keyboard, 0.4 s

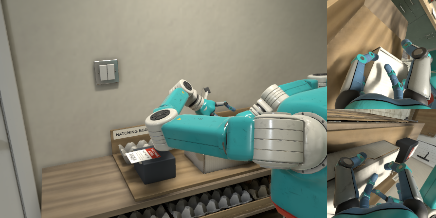R 204 420 921, -73 68 -3, -63 -66 40, 102, tips 0 -50 123, 17 0 122, 0 65 123, -21 0 124. L 218 405 1061, 76 63 16, 62 -78 12, 121, tips 0 62 123, 18 0 123, 0 -73 123, -18 0 123. Camera 1387, -1 31 95, 100 3 0

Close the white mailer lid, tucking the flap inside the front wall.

R> d1 f12 z3 thumb 0 -3 -1 L> a28 r44 s9 x2 middle 0 0 1
